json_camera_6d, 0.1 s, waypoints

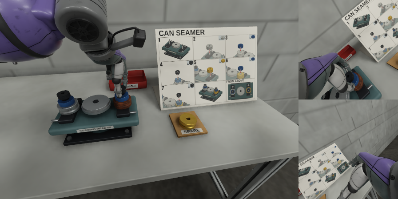R 394 -17 219, -64 14 75, 66 -41 63, 96, tips 15 -12 123, 21 106 124, 4 106 125, -13 107 122. L -85 -32 395, -1 81 59, 1 59 -81, 36, tips 15 -21 124, 24 -72 126, 6 -72 126, -10 -40 64. Base. Camera 343, 0 -81 -59
{"right": {"position": [0.394, -0.017, 0.219], "rotation": [-0.395, -0.903, -0.171, 0.657, -0.408, 0.634], "gripper": 0.096, "thumb": [0.015, -0.012, 0.123], "index": [0.021, 0.106, 0.124], "middle": [0.004, 0.106, 0.125], "ring": [-0.013, 0.107, 0.122]}, "left": {"position": [-0.085, -0.032, 0.395], "rotation": [1.000, 0.003, 0.015, 0.010, 0.587, -0.809], "gripper": 0.036, "thumb": [0.015, -0.021, 0.124], "index": [0.024, -0.072, 0.126], "middle": [0.006, -0.072, 0.126], "ring": [-0.010, -0.040, 0.064]}, "base": [0.000, 0.000, 0.000]}

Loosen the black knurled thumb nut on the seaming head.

{"right": {"position": [0.394, -0.017, 0.220], "rotation": [-0.395, -0.903, -0.170, 0.658, -0.407, 0.634], "gripper": 0.096, "thumb": [0.015, -0.012, 0.123], "index": [0.021, 0.106, 0.124], "middle": [0.004, 0.106, 0.125], "ring": [-0.013, 0.107, 0.122]}, "left": {"position": [-0.085, -0.033, 0.396], "rotation": [0.766, 0.379, -0.518, -0.642, 0.443, -0.625], "gripper": 0.035, "thumb": [0.015, -0.021, 0.124], "index": [0.024, -0.072, 0.126], "middle": [0.006, -0.072, 0.126], "ring": [-0.010, -0.041, 0.065]}, "base": [0.000, 0.001, -0.001]}
